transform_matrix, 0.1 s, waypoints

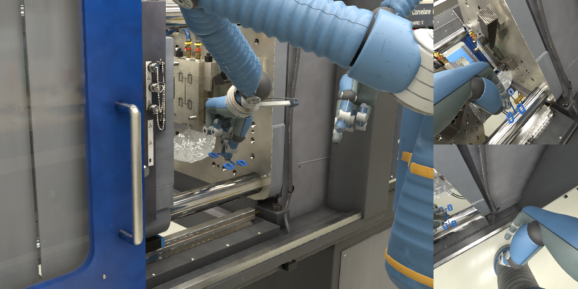R 473 -100 1253, -17 61 -78, 52 -62 -59, 30, tips 26 36 198, 27 114 200, 11 70 120, -18 65 107. L 712 101 1182, 29 -9 -95, -89 35 -30, 0, tips 27 -63 198, 30 -88 200, 11 -72 103, -19 -68 91. Camera -460 1253 1651, 70 -66 -27, -69 -73 2
right matrix: 0.839 0.517 -0.168 0.473 0.502 -0.618 0.606 -0.100 0.209 -0.593 -0.778 1.253; gripper: 0.030; thumb: 0.026 0.036 0.198; index: 0.027 0.114 0.200; middle: 0.011 0.070 0.120; ring: -0.018 0.065 0.107
left matrix: -0.361 -0.888 0.286 0.712 -0.932 0.349 -0.095 0.101 -0.016 -0.301 -0.953 1.182; gripper: 0.000; thumb: 0.027 -0.063 0.198; index: 0.030 -0.088 0.200; middle: 0.011 -0.072 0.103; ring: -0.019 -0.068 0.091

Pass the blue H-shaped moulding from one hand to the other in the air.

right matrix: 0.960 0.263 -0.099 0.473 0.248 -0.628 0.738 -0.092 0.132 -0.733 -0.668 1.235; index: 0.027 0.113 0.200; ring: -0.019 0.065 0.106
left matrix: -0.413 -0.883 0.224 0.649 -0.909 0.386 -0.156 0.078 0.051 -0.268 -0.962 1.182; thumb: 0.028 -0.070 0.196; index: 0.031 -0.083 0.198; middle: 0.011 -0.072 0.102
